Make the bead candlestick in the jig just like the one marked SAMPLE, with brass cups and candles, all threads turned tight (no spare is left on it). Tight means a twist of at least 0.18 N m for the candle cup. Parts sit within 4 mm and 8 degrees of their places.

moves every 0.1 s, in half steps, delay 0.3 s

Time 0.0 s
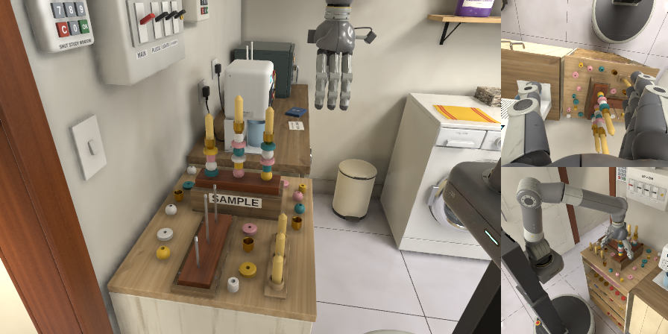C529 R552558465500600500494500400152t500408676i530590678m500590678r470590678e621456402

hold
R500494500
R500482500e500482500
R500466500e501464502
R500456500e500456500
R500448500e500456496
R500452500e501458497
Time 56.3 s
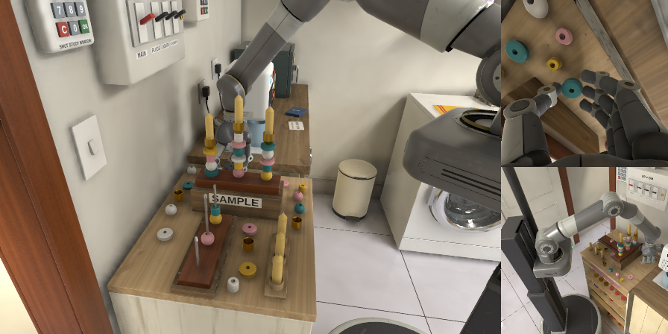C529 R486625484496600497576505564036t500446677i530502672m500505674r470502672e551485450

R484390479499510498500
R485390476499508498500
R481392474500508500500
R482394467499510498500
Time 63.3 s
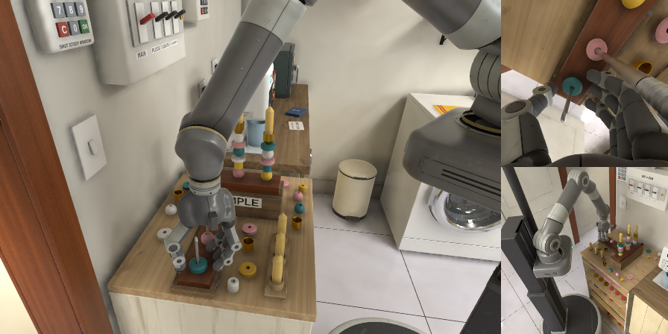C529 R479625383499600500593501536058t500444676i530522678m500525679r470522678e539474387

R499402519t500512500e546446518
R499400537t500512500
R499400553500502500500t500508500
R498404560500504500500t500502499i500498500m500499500r500499500
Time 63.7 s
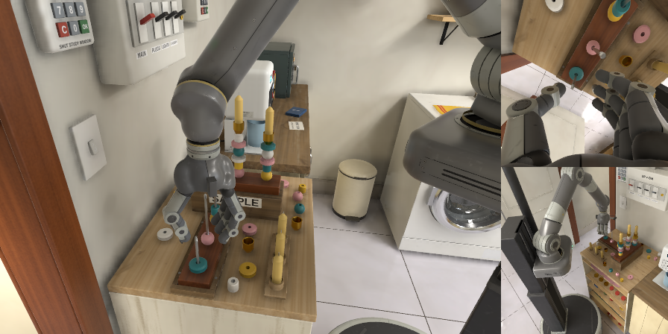C529 R479601384498600500593502536046t500458676i530527678m500527678r470527678e550461389

R496408568t500503500i500500499m500500501r500501500
R492412574500502500500i500499500m500499500r500499500
R493418581501502502500t500505499i500498499r500498499
R494424585t500503500i500501500m500501500r500501500
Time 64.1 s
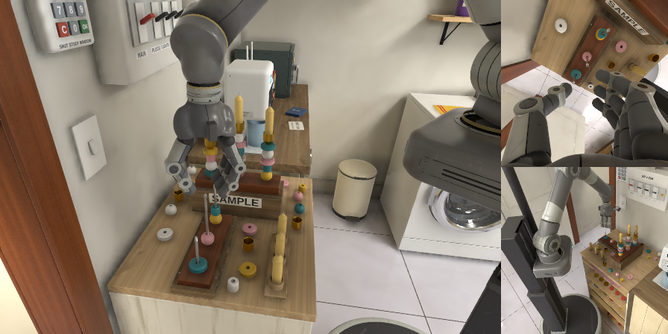C529 R479581395497600500594502535039t500465676i530527678m500527678r470527678e560451395

R492432591498500501500i500500501m500499500r500499500
R490438596499500503500t500504499i500499500m500498499r500499500
R493446601499500503500t500501500i500501500m500500499r500500501
R495454605499498503500t500501500i500501500m500501500r500501500
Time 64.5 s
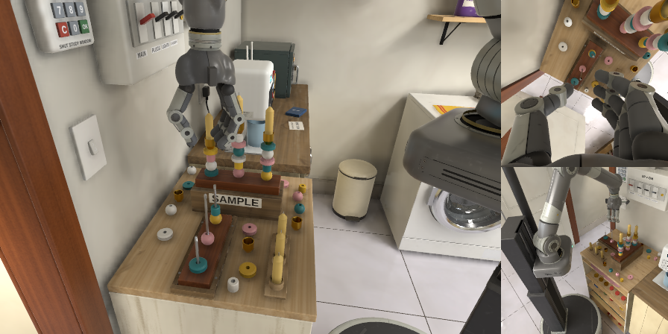C529 R477563413496600500594504534035t500468676i530526678m500527678r470527678e566447401

R495470609500496504500
R496488611500496504500r500501500
R499506600499498503500
R501524590499500503500
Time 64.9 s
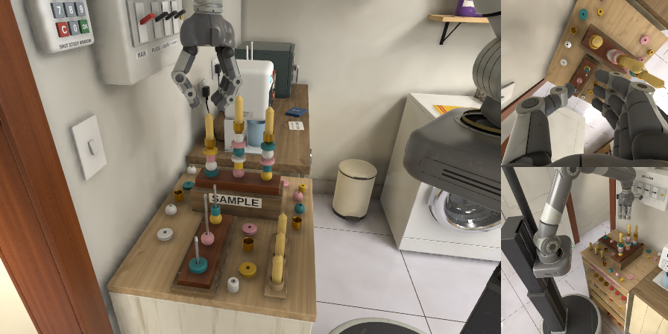C529 R476552436493600499593506535034t500470675i530527678m500527677r470527678e567447409

R500548580499504503500
R497570574500508504500
R496588564500512504500e471538543
R495598550501516502500e467544540
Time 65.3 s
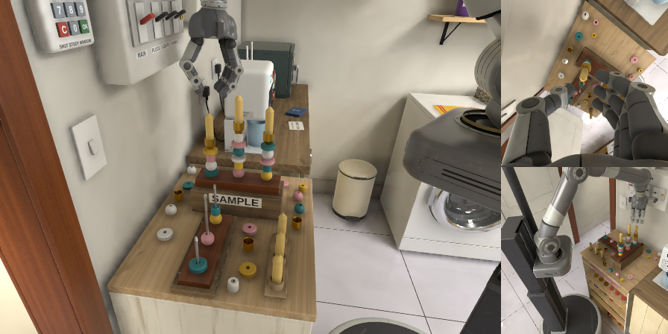C529 R475557460491600498593509535034t500470676i530527678m500527678r470527678e563452419

R494606540501518502500
R492610532501518502500
R489610526501520502500
R487612523501522502500
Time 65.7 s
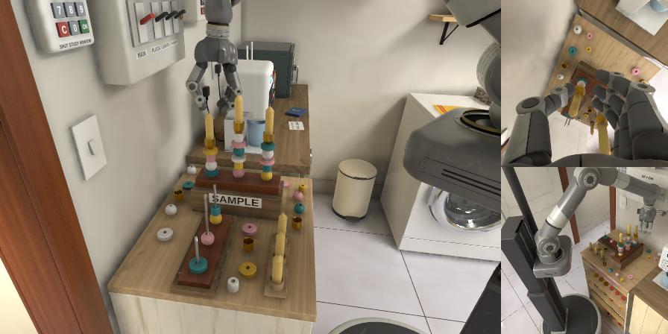C529 R474578472490600498596510525034t500470676i530527678m500527678r470527678e555463428

R485612519501522502500
R484612517501522502500
R483608516501522502500
R483600511501520502500
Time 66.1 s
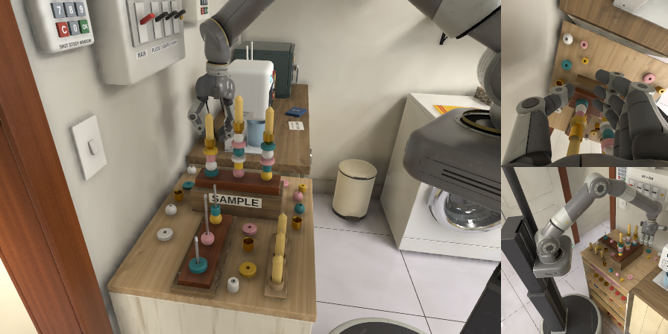C529 R472600478490600499599510511034t500470676i530527678m500527678r470527678e545478433

R488572507501514502500
R494544501
R497520499501502502500
R499510498501502502500
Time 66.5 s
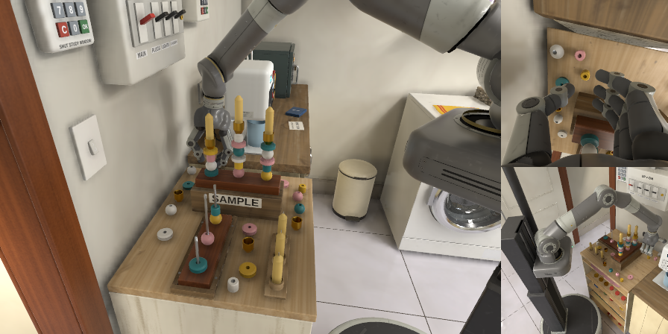C529 R469623481491600500599509496034t500470676i530527678m500527678r470527678e538494436

hold
hold
hold
hold
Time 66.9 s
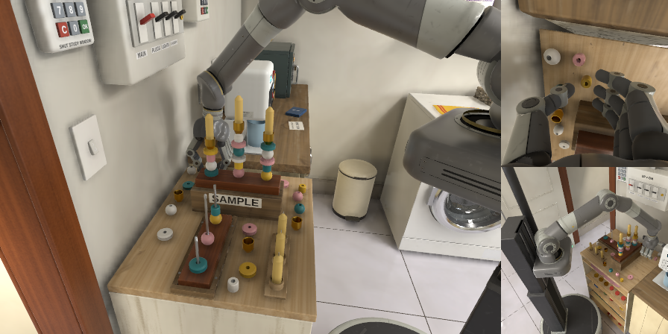C529 R468627481490599501599510494034t500470676i530527678m500527678r470527678e537496436

hold
R500508500500500496500
R500516500500500491500
R497526499498500488500
R496532500499500485500
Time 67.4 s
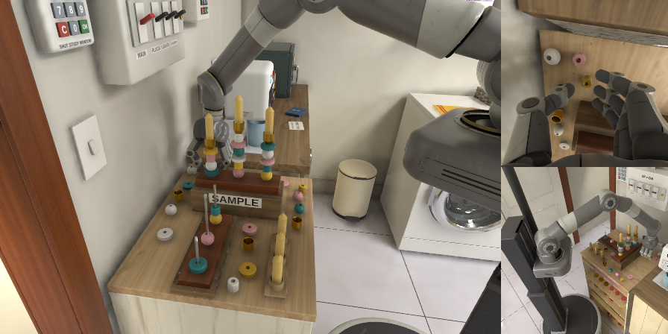C529 R468627481490599501599510494034t500470676i530527678m500527678r470527678e537497436

R498532501499500489500
R500526500
R502514499
R500506500
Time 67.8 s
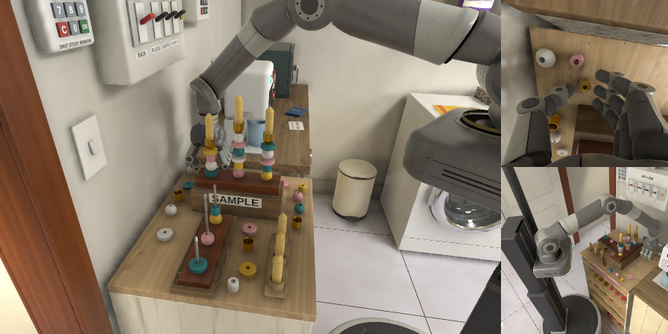C529 R467634481500600500600500494034t500470676i530527678m500527678r470527678e533507435

hold
hold
hold
Rt500503500i500496500m500496500r500496500
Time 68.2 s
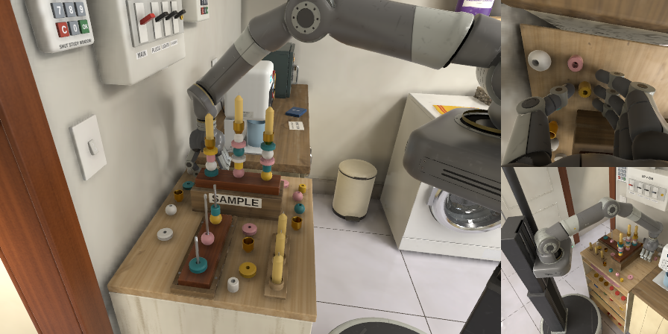C529 R468636481500600500600500494034t500470676i530527678m500527678r470527678e533509435

Rt500510500i500495500m500490500r500495500
Ri500495500m500495500r500495500
Rt500504500i500495500m500495500r500495500
Rt500499500i500495500m500499500r500495500
Rt500501500i500499500m500499500r500499500
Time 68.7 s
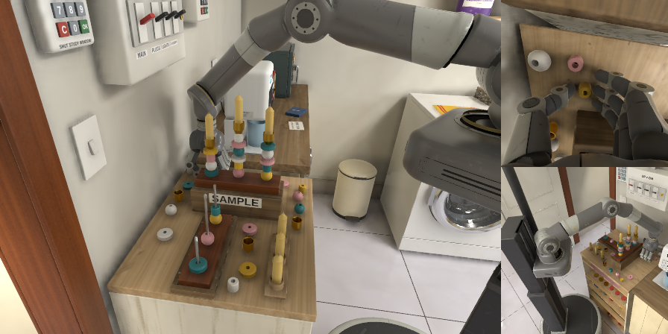C529 R468636481500600500600500494024t500474676i530524678m500522678r470524678e533509435

Rt500505498i500500499m500498499r500500499
Rt500509498i500499499m500497499r500499499
R500498500t500510497i500497499m500495499r500498499
R500492500t500507498m500494498
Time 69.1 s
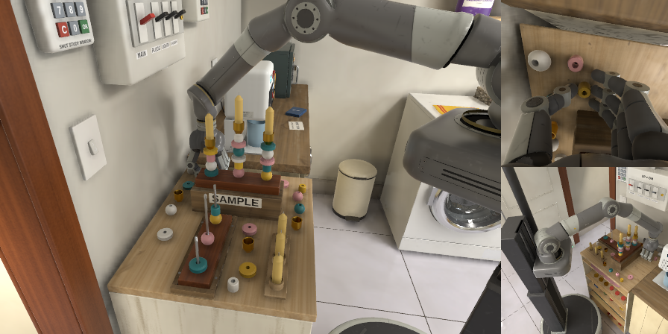C529 R468636481500600500600500494022t500476676i530520678m500521678r470520678e533509435

R502482499t500506498m500492497r500497499
R505462497501496502500m500490497
R512440496502492504500e517436498
R520414491501488506500r500499500e532406496
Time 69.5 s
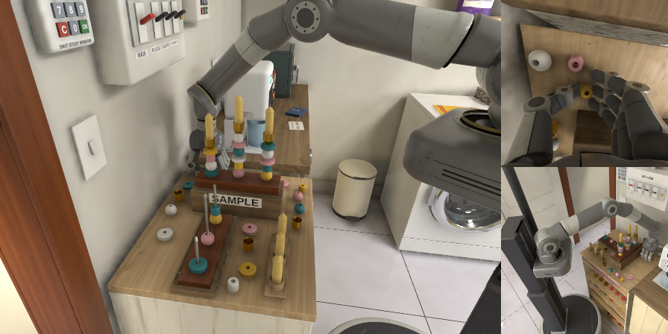C529 R468635481500600500600500494019t500480675i530518677m500523679r470519677e533507435

R528394489500480509500e544390492
R526384486500476509500e550392491
R524386485501474506500e552404488
R514386483501474502500e549420485
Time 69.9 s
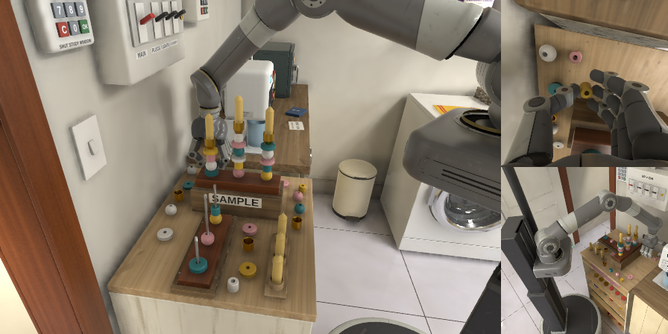C529 R471616479494600501600505504019t500480675i530517677m500523679r470517677e540487433

R507384480500474500500
R500384475500474500500
R496388468499478498500
R492394455500482496500
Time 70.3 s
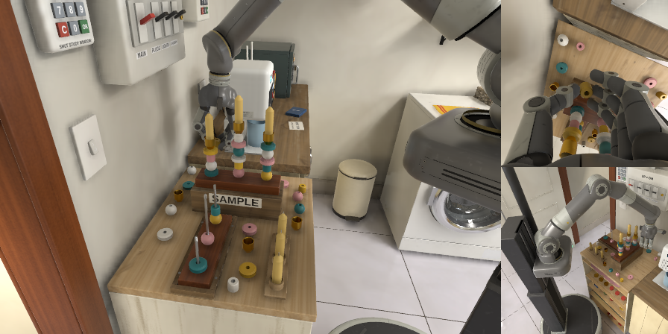C529 R475594476490600501597509522019t500480675i530517677m500523679r470517677e551468430

R486404440500486496500
R486422423500492496500
R488442414502498495500
R492470409502506495500
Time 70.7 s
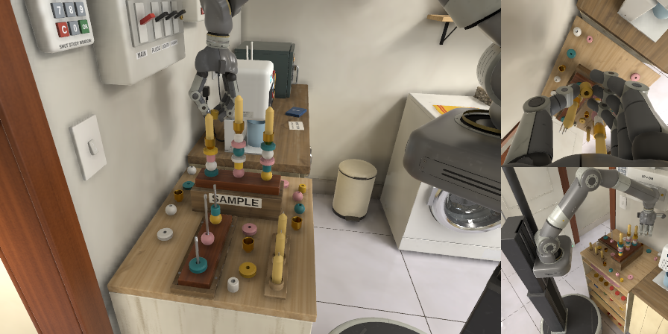C529 R474570467491600500593509537019t500480675i530517677m500523679r470517677e559457422

R495492405500510496500
R501516400499514494500
R506534392501520493500
R509548393501522493500
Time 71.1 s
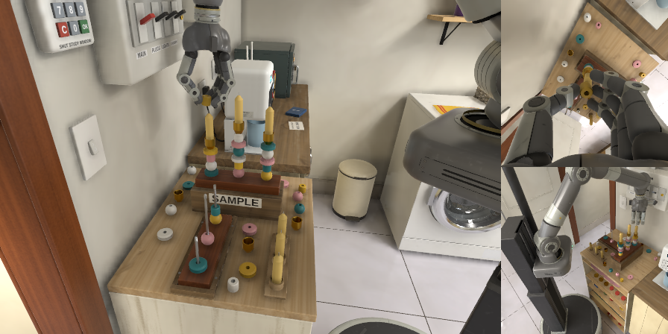C529 R472559448494600502593505536019t500480675i530517677m500523679r470517677e561452411

R511554399498522492500
R511562403498522492500
R510566408499520494500
R509564416499518494500
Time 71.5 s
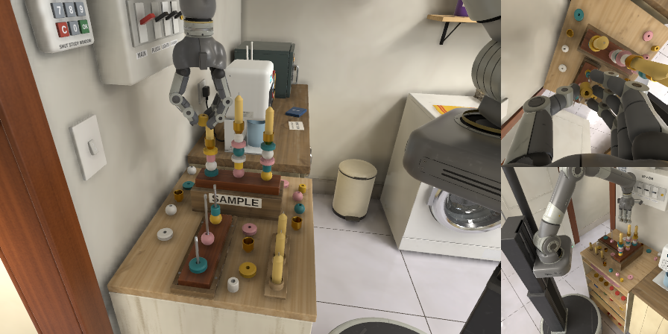C529 R474569422500600502598500519019t500480675i530517677m500523679r470517677e558453401

R508556430499516494500
R506538456498510496500e483516489
R503522480497504499500
R502510495497502499500
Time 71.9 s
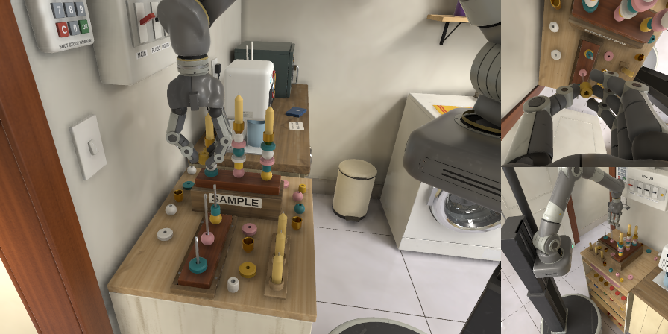C529 R476582405505600501600495506019t500480675i530517677m500523679r470517677e552458392

hold
R501500497500500500500
hold
hold
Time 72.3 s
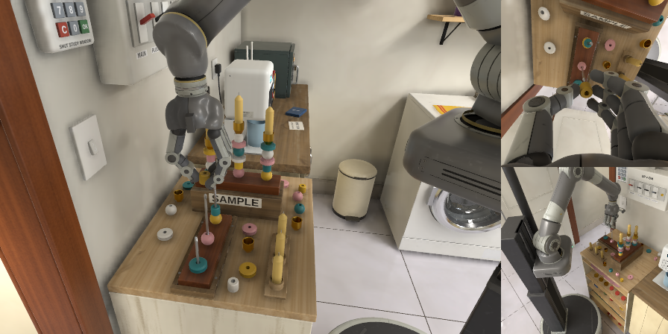C529 R476586400506600500600494503019t500480675i530517677m500523679r470517677e551459392

hold
hold
R499508503
R499516503499500498500t500505499i500499500m500489497
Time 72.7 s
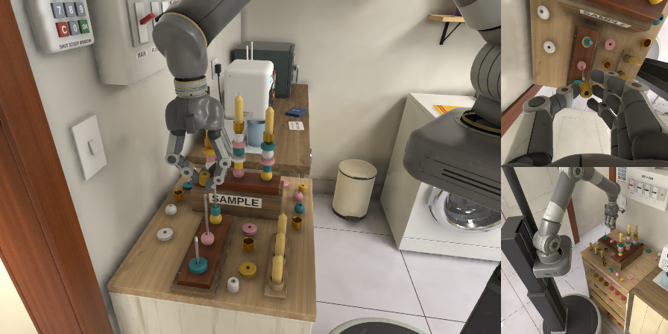C529 R476586400506600500600494503019t500480675i530517677m500523679r470517677e551459392

R498522501
R498524501496500497500
R500524500
R499520503
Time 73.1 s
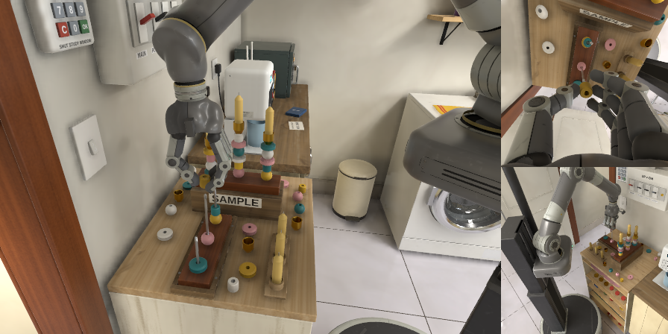C529 R476590400507600500600493503019t500480675i530517677m500522679r470517677e549461392

R500518500
R502520499
R502530499
R501540502
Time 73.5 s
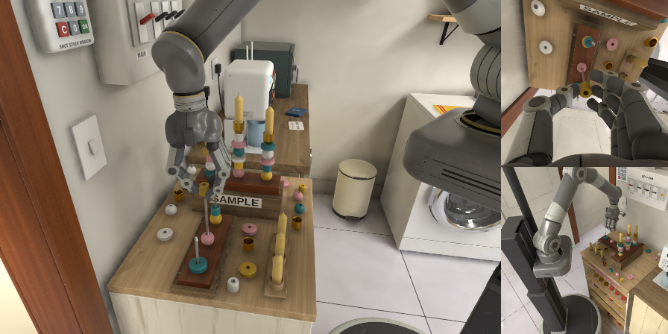C529 R476594400508600498600492503019t500480676i530517677m500522679r470517677e547464393

R501554502
R500564500
R500570500
R500568500501500502500
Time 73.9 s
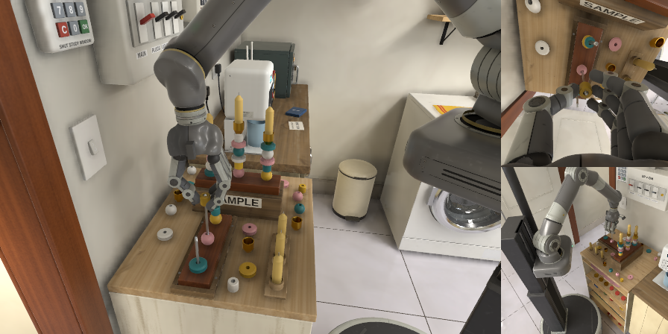C529 R476603400508600498600492503019t500480676i530517677m500522679r470517677e543468393

R500558500
R500542500
R500524500
R501510502
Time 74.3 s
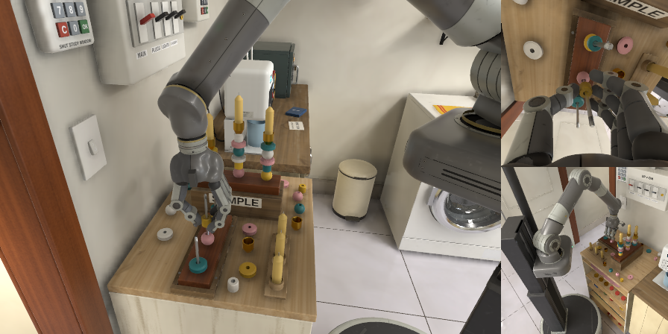C529 R476618400508600499600492503019t500480676i530516677m500522679r470517677e537477393

hold
R500500500
hold
hold
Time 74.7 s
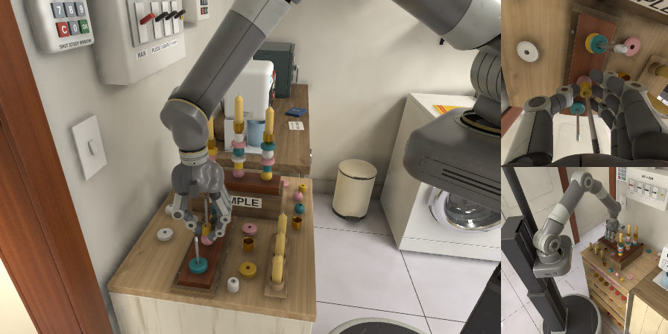C529 R476622400508600499600492503019t500480676i530516677m500522679r470517677e535479393

Rt500505499i500499500m500492497r500499500
Rt500502500m500497499
Rt500499500i500501500m500501500r500501500
Rt500498500i500503500m500502500r500503500
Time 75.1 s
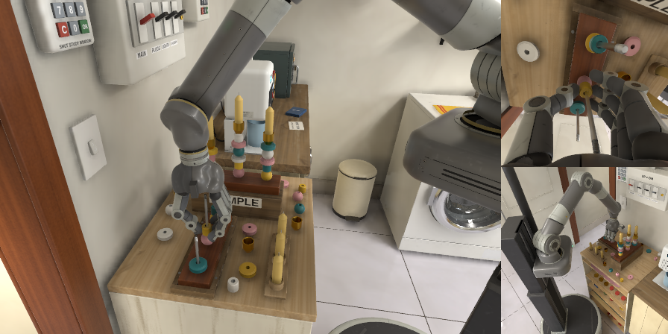C529 R476622400508600499600492503019t500480676i530516677m500522679r470517677e535479393

Rt500496500i500505500m500503500r500505500
Rt500495500i500506500m500504500r500505500
Rt500493500i500508501m500505500r500507501
Ri500507501m500502499r500507501
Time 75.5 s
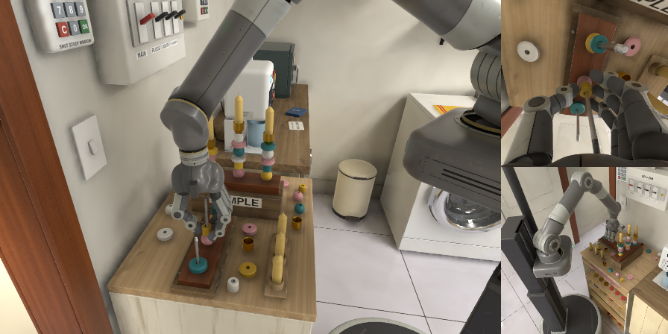C529 R476622400508600499600492503025t500477676i530519677m500525679r470519677e535479393

Rt500496500
hold
Rr500502501
R503492501i500501500
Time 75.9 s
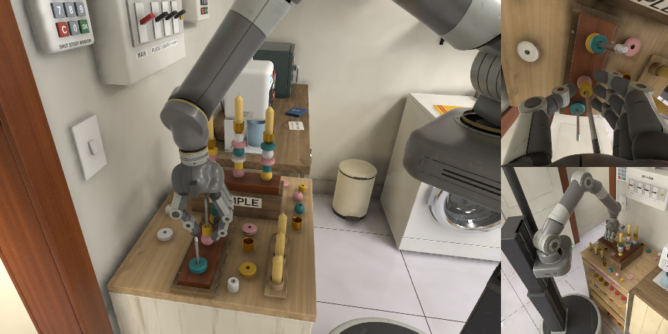C529 R476622400508600499600492503033t500472676i530526678m500528678r470526677e535479393

R504484500
R504470500e513480507
R503458501
R501432502
R502410499
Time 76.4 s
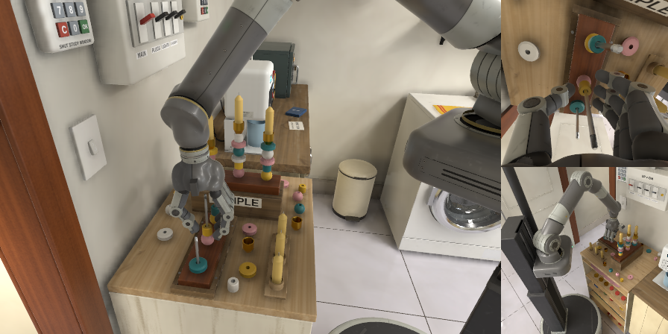C529 R476619400508600499600492503034t500471676i530527678m500528678r470528678e537476393

R502408499499498498500
R503420505501490497500
R503426519502466499500
R505428531503442501500
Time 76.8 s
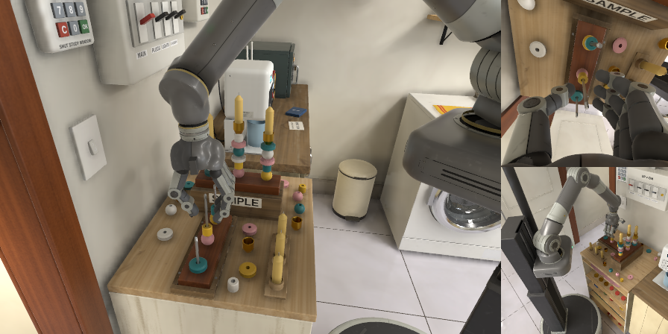C529 R477603400507600498600493503034t500471676i530527678m500528678r470528678e545466393

R508432541504428503500
R508438545502422504500
R503442548501418502500
R502446551500418500500
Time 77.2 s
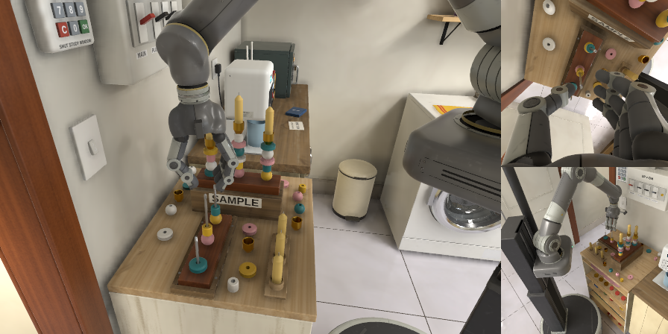C529 R478586405506600503594493535034t500471676i530527678m500528678r470528678e553457396

R500448555500418500500
R499452557498418501500
R496456561498418501500
R495458562499418498500e519494549
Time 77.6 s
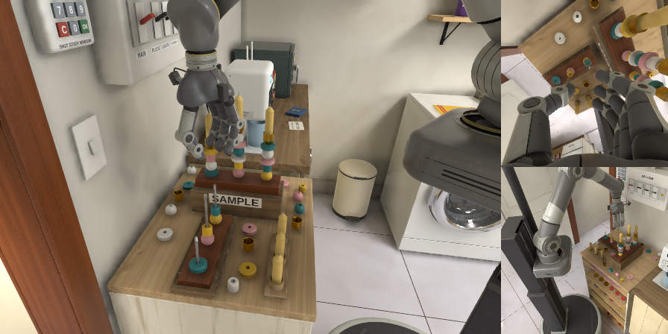C529 R478572418501600506548494588034t500471676i530527678m500528678r470528678e561451404

R493464563499420498500
R493472563499422498500
R493480563500420496500
R492484566503418496500
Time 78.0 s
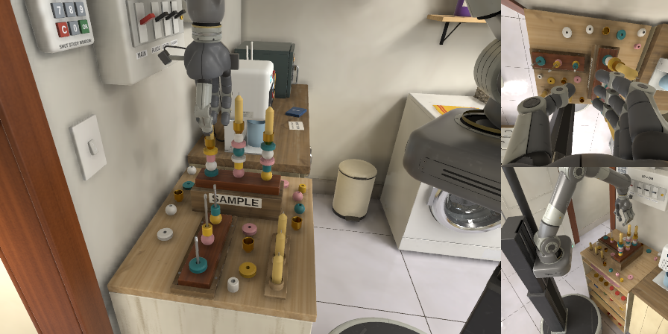C529 R477563432498600505486495599034t500471676i530527678m500528678r470528678e566449415

R491492568503416496500
R494502569504416495500
R493512567505418497500
R492520566509418500500
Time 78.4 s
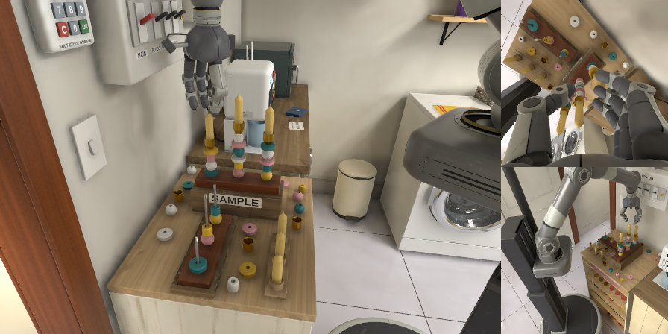C529 R475559444497600504436495577034t500471676i530527678m500528678r470528678e566452424

R492526566510418502500
R494534565507420501500
R493544563508420502500
R489550560509420504500
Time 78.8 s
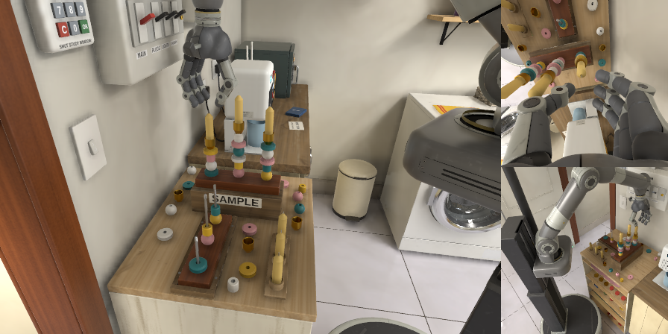C529 R473563461495600508401494515034t500471676i530527678m500528678r470528678e565456433

R488556554510420506500
R489564551508420507500
R485570549506422508500
R480574547506424508500
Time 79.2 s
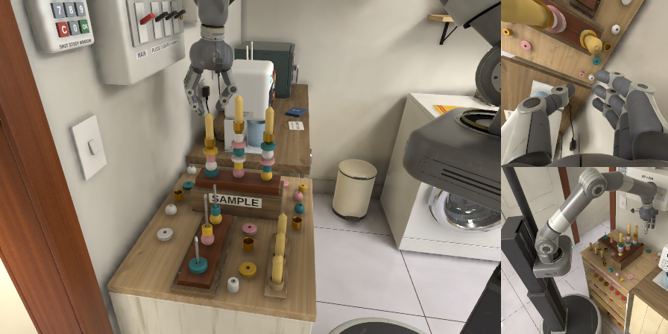C529 R471574475488599509412493454034t500471676i530527678m500528678r470528678e565464444

R475578543506426508500
R471582538506428508500e497590567
R462586534506430508500e488602559
R453586532506434506500
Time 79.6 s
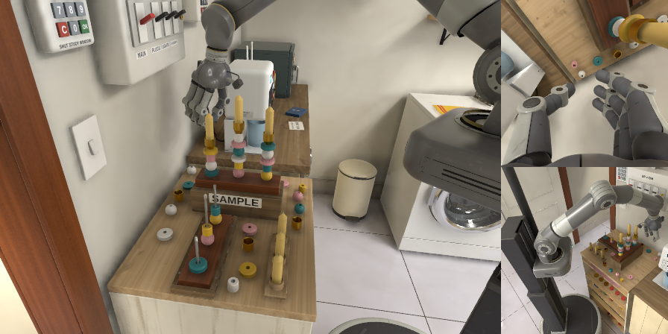C529 R466591485479598503453493412034t500471676i530527678m500528678r470528678e565478459

R445586525506438506500
R441586518507444505500
R450576513506458503500
R460562506506472503500
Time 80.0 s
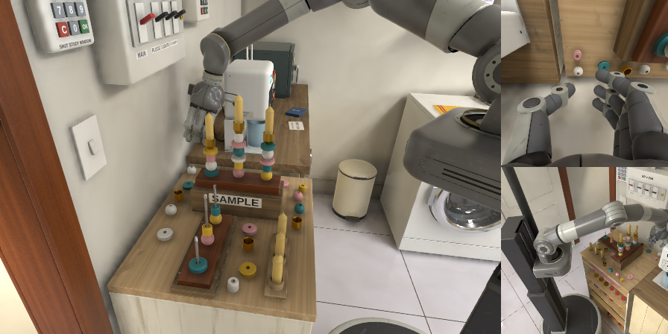C529 R458607492476597496498495400034t500471676i530527678m500528678r470528678e559503468

R476538502505484504500
R490520498
hold
R499502498
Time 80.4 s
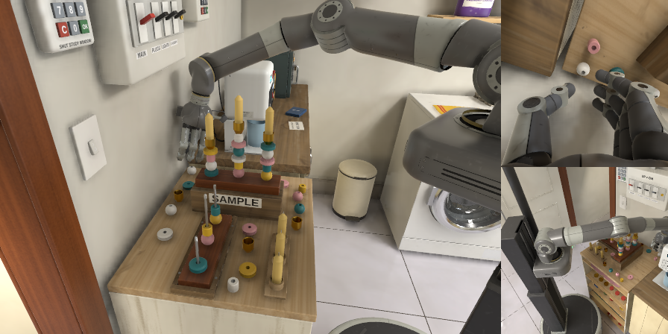C529 R448623494476597492527499404034t500471676i530527678m500528678r470528678e551522464

hold
hold
R500500500
hold
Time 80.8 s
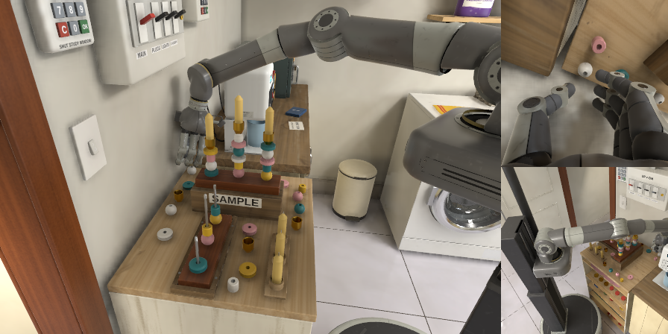C529 R448624494475597493528500404034t500471676i530527678m500528678r470528678e551523464

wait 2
R500508500m500499500r500499500
R500518500
R500530500
R500538500
R500536500
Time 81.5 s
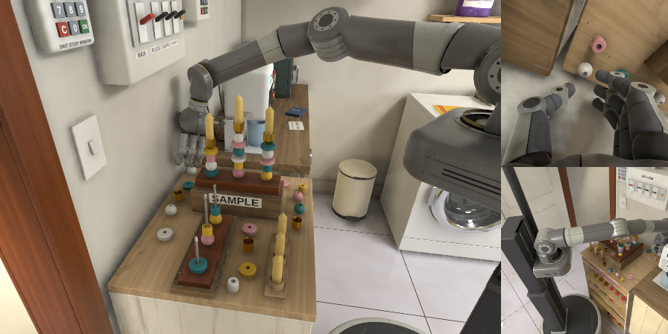C529 R448626494475597493528500404033t500471676i530527678m500527678r470527678e550524464

R501526502
R501514502
hold
hold
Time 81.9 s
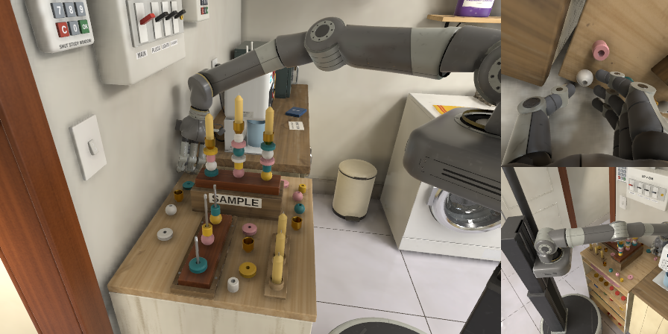C529 R448633494475597492528500404033t500471676i530527678m500527678r470527678e549530463

Rt500505500i500496500m500496500r500495500
Rt500506500i500489500m500490500
Rm500494500r500495500
R500502500t500506500i500495500m500495500r500494500
Rt500506500i500497500m500496500r500495500
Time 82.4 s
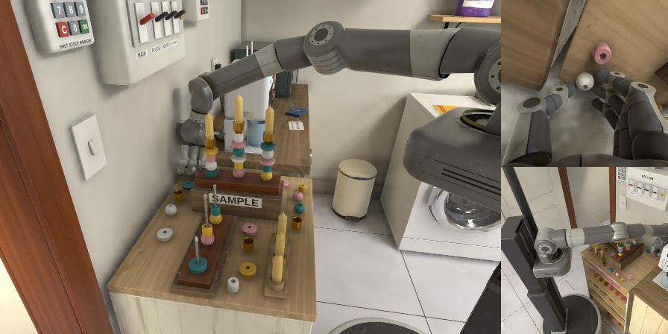C529 R448634494475596493528500404027t500473676i530524678m500523678r470524678e549530463

Rt500502499i500499500m500499500r500499500
Rt500504498i500497499m500498499r500500499
Rt500507496i500495498m500497498r500499498
R500500500t500508496m500496498r500498498
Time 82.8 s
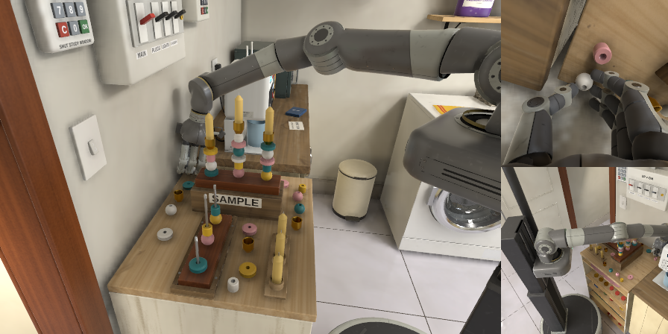C529 R448634494475597493528500404018t500477677i530519678m500519678r470519678e549531462

R500494500t500508497i500494498r500497499
R502486499t500507498m500496499
R504472498
R508456498498504501500m500495499
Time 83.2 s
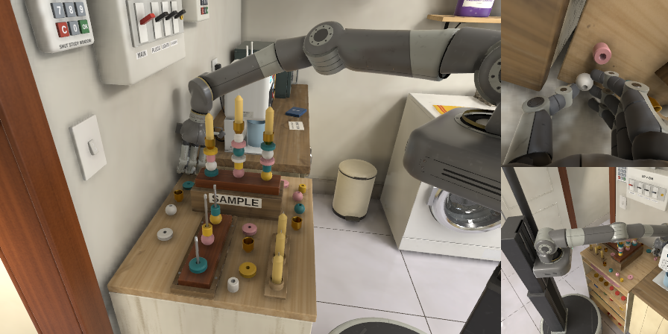C529 R448634494475597493528500404016t500479675i530518678m500519677r470518676e549530463

R518438488496514502500
R527422479496522505500
R530410463495530507500
R527404449492536506500e550384505
